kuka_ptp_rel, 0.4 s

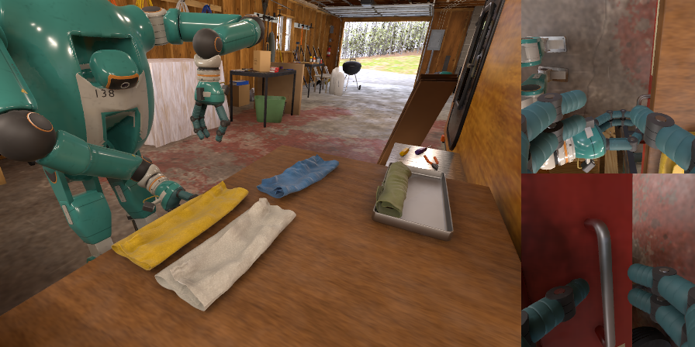R joints 59 20 -106 93 -17 -87 -59, 442 -23 712, 90 4 -43, -43 -2 -90, 32, tips 0 -24 145, 12 24 146, -12 24 147. L joints 87 53 -79 118 -94 81 83, 374 110 907, 0 0 -100, 100 -1 0, 36, tips 0 27 145, 12 -26 147, -12 -26 147. Torso joints 481. Base. Camera 895 -473 1138, -47 78 -41, 85 53 3

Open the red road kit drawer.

R: PTP_REL {A1 0.09, A2 -0.24, A3 0.26, A4 -1.70, A5 0.15, A6 1.51, A7 0.19}
R: GRIP(32.0)
L: GRIP(36.8)
